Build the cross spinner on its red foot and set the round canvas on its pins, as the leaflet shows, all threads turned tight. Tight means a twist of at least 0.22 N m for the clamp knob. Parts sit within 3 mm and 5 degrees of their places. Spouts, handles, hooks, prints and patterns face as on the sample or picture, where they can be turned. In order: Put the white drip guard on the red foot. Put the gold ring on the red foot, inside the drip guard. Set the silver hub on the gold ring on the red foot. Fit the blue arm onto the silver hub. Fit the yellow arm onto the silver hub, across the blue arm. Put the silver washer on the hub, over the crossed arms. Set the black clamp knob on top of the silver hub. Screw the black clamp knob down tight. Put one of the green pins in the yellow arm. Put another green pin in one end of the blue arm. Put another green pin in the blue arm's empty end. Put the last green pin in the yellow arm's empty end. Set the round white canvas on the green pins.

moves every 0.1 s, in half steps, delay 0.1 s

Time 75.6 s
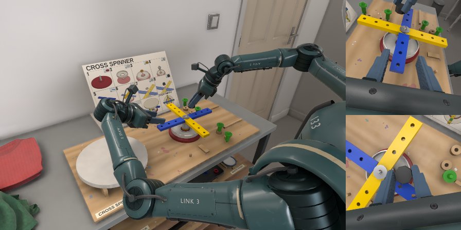C532 R521620454451587509517499599029e623562449 L490615424572544554561500420047e488611332

R479500458498496501500
R491500480
R497500492
hold
hold
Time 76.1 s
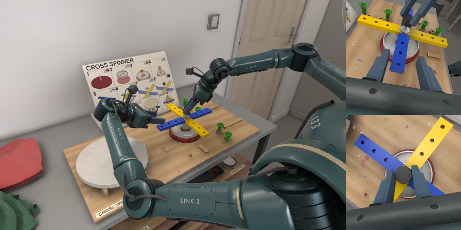C532 R516620443450586507514500599029e618561447 L490615424572544554561500420047e488611332

R501512502 L507518507500502500500
R501522502 L514534514500504500500
R501524502 L519544518500506500500
R501518502 L518544517500506500500
R500512500 L516538513
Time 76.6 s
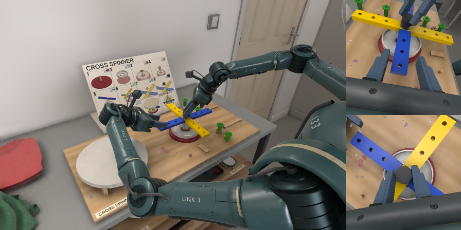C532 R516624444450586507514500599029e617563447 L493622427573544552558500418047e490613334

L511528509
L505514504
R500504500500500500500
hold
L500500500500500500479
hold
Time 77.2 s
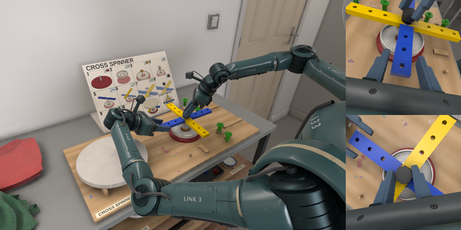C532 R516624444450586507514500599029e617563447 L495627428574544551557500418047e492615336

hold
hold
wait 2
L498500501500500500495
hold
hold
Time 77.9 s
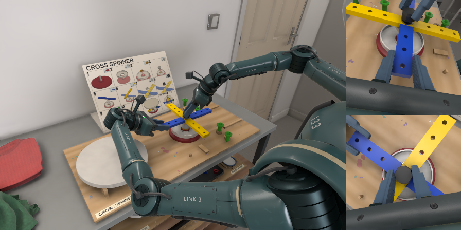C532 R516624444450586507514500599029e617563447 L495627428574544551557500418030e492615336

hold
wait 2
R500504500500516500500
R500504500500530500500e485476488
R500504500500534500500
R500506500499534498500
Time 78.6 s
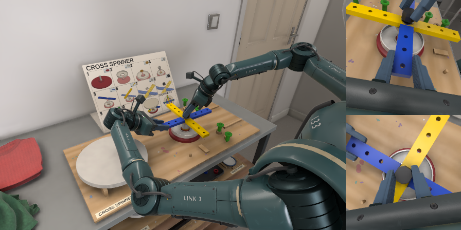C532 R516624444451586514527500596029e616561446 L495627428574544551557500418030e492615336

R501506502499536498500
R503506501499536498500
R503506501500536500500
R503506501499536498500
R503506501499536498500
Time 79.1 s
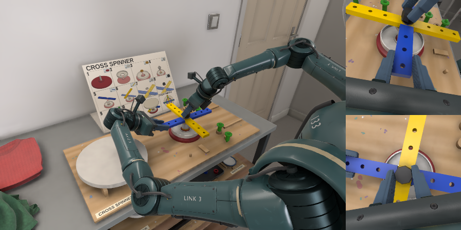C532 R516624444458586529557500582029e611556443 L495627428574544551557500418030e492615336

R502506499499536498500
R502506499499536498500
R502506499499534498514
R502504499499520498500
R502500499
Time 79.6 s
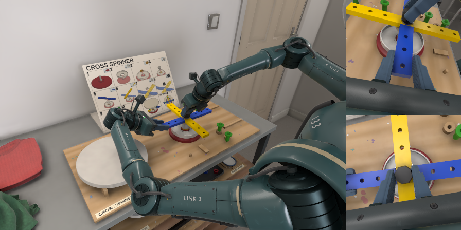C532 R516624444469586541579500561029e604555438 L495627428574544551557500418030e492615336

hold
hold
R500500500495502496500
R500500500489502491500
R501500497480500485500
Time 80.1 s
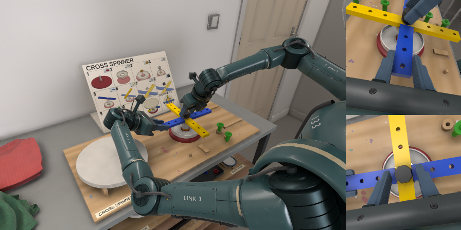C532 R517624444472588538580499560043e603555437 L495627429574544551557500418030e492615336

R502500496474500479500
R502502496471500478500
R501502494470498477500
R500502500471500478500
R499502498474500479500
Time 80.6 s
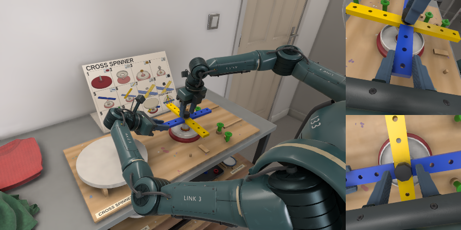C532 R517624443490598514580499560043e598561436 L495627429574544551557500418030e492615336

R500502500480500485500
R500502500486500490500
hold
R500500500499500498500
hold
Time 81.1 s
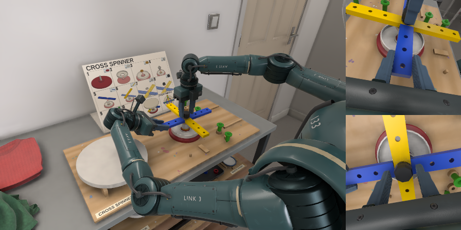C532 R517625444500600501580500560043e591566430 L495627429574544551557500418030e492615336

hold
R498502501
R498504501500496500500
R500504500500474500500
R500502500500448500500
R500500500501424502500
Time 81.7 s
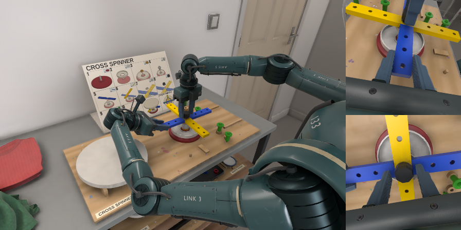C532 R517626443500600501575499566043e591567430 L495627429574544551557500418030e492615336

R500500500501408502500
R500500500500400500500
R500500500500396500500
R500500500500396500500
R500500500500398500500
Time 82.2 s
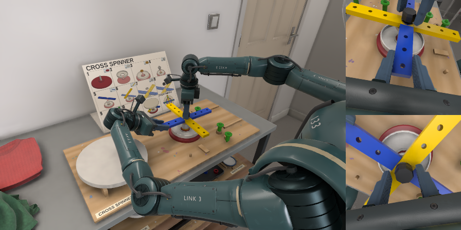C532 R517626443500600500500500600043e591568431 L495627429574544551557500418030e492615336

R500500500500398500500
R500500500500398500500
R500500500501396502500
R500500500501396502500
R500500500500398500500
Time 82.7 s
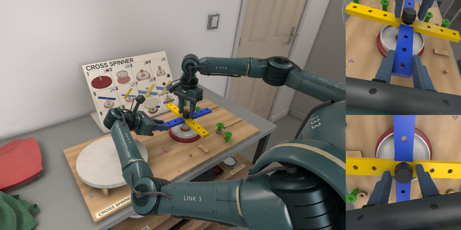C532 R517626443499600500419499558043e592569431 L495627429574544551557500418030e492615336

R500500500500398500500
R500500500500396500500
R500500500500400500500
R500500500500414500500
R500500500500434500500
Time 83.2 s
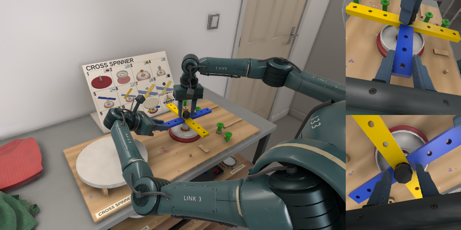C532 R517626443500600499405499468043e591570431 L495627429574544551557500418030e492615336

R500500500500462500500
hold
hold
R500500500500502500460
R500500500500500500460
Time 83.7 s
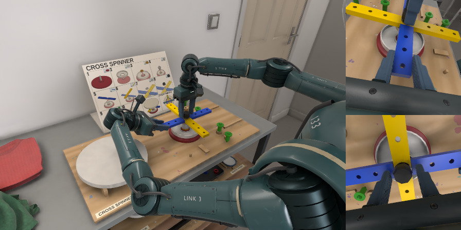C532 R517626443500600499420499440043e591571431 L495627429574544551557500418030e492615336

R500500500500500500463
R499500498
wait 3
R499502498
R499506498500504500500
R499506498500526500500
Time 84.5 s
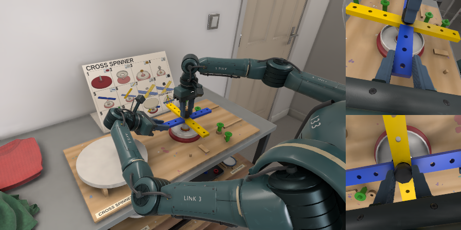C532 R517626444500600499420500440029e591571431 L495627429574544551557500418030e492615336

R499506498500552500500
R499506498500578500500
R499506498500596500500e503492501
R499506498500604500500
R500506500497606499500
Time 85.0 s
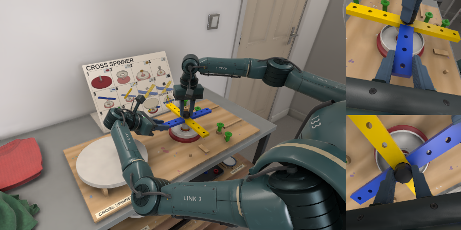C532 R517626444500600500401500489029e591570431 L495627429574544551557500418030e492615336

R500506500497606499500
R499506498499606498500
R499506498499606498500
R501506497500606500500
R501506497498606501500
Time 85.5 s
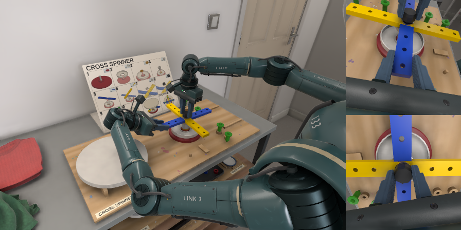C532 R517626444499600501435499576029e591568431 L495627429574544551557500418030e492615336

R502506499497606499500
R499506498497606499500
R501506497497608499500
R501506497497606499500
R501506497497606499500
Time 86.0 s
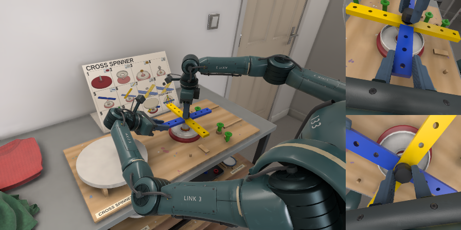C532 R517626444500600502527498596029e591567431 L495627428574544551557500418030e492615336

R501506497497606499500
R501506497497606499500
R501506497498606501500
R499506496498606501500
R499506498497606502500
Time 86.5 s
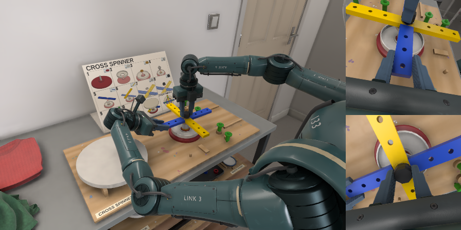C532 R517626444501600502595499532029e591567430 L495627428574544551557500418030e492615336

R498506497498606501500e497492495
R498506497498606501500
R498508497498606501500
R498508497498606501500
R498506497498604501500
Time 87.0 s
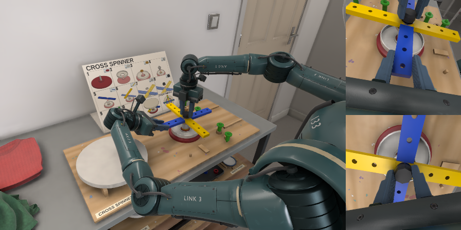C532 R517626444501600501579500439029e590565429 L495627429574544551557500418030e492615336

R498508497498588501500
R498508497498568501500
R498506497498540501500
hold
hold
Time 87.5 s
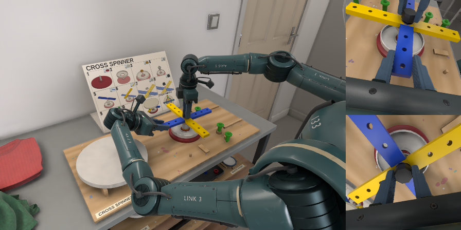C532 R517626444501600500522500402029e590564429 L495627429574544551557500418030e492615336

hold
R499506498500500500513
R499504498
R499500498
R500496500499496503500
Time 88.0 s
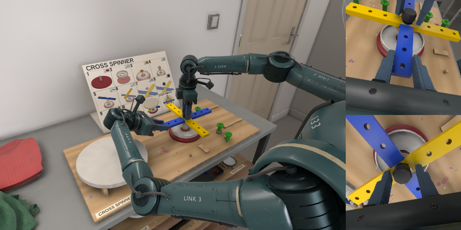C532 R517626443501600500521500402042e590564429 L495627429574544551557500418030e492615336

R500498500499474503500
R499500503500448500500
R500500500500424500500
R500500500500406500500
R501500502500398500500
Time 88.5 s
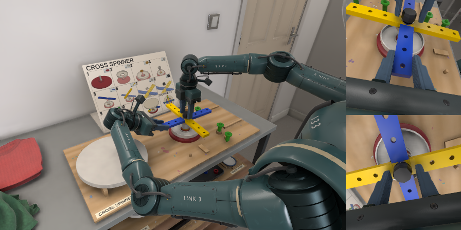C532 R517626443500600500561500421042e590565429 L495627429574544551557500418030e492615336

R500500500500396500500
R500500500501396502500
R500500500501396502500
R499500503501396502500
R500500500500396500500
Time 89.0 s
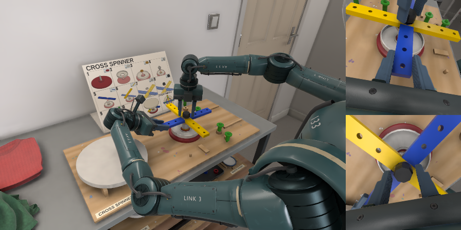C532 R517626443500600500600500505042e591566430 L495627429574544551557500418030e492615336

R500500500500396500500
R500500500500396500500
R500500500501396502500
R500500500501396502500
R500500500500396500500
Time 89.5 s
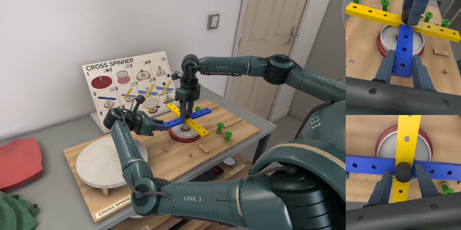C532 R517626443500600500552500585042e591567431 L495627429574544551557500418030e492615336

R498500501500398500500
R499500498501398502500
R499500498501396502500
R500500500500396500500
R500502500500396500500
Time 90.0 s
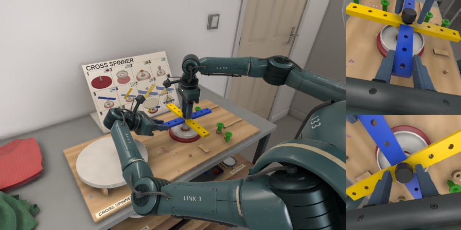C532 R517626443499600500460499592042e592569431 L495627429574544551557500418030e492615336

R500502500500396500500
R500500500500396500500
R500498500501396502500
R500500500501396502500
R500500500500396500500
